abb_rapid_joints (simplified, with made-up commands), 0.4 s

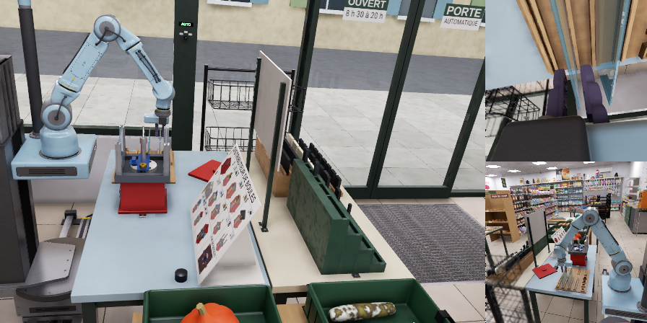R joints -9 26 -10 119 -4 43 74, 483 3 925, -4 0 -100, -100 2 4, 16. Torso joints 501. Base. Camera 423 -1762 1625, 22 88 -42, 98 -20 9
MoveAbsJ [-8.8,26.3,-10.5,118.9,-4.1,43.4,73.6], v10, fine, tool0;
g_MoveTo 16.0;
Set_torso [501.2];
Set_base [0.0,0.0,0.0];

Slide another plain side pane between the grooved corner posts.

MoveAbsJ [-8.5,28.1,-10.1,120.2,-2.4,39.9,74.0], v50, fine, tool0;
Set_base [0.0,-0.1,0.0];
